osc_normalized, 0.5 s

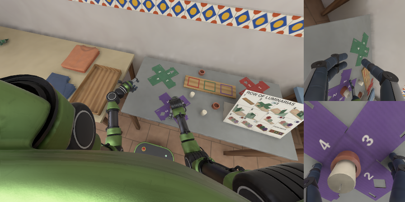R 503 -49 8, 0 0 -100, -100 -7 0, 126, tips 0 -86 139, 12 85 140, -12 85 140. L 552 274 173, 73 -22 -65, 58 -30 76, 33, tips 0 26 146, 12 -24 146, -12 -24 146. Base. Camera 92 18 908, 43 12 -90, 27 -96 0

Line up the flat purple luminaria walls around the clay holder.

[0.022, -0.006, 0.101, -0.001, 0.006, -0.307, -1.00, 0.000, -0.043, -0.034, 0.000, 0.050, -0.038, 0.000, 0.039, -0.027, 0.002, 0.000, -0.001, 0.000, 0.000, 0.000, 0.49, 0.000, 0.000, 0.000, 0.000, 0.000, 0.000, 0.000, 0.000, 0.000, 0.000, 0.000, 0.000]
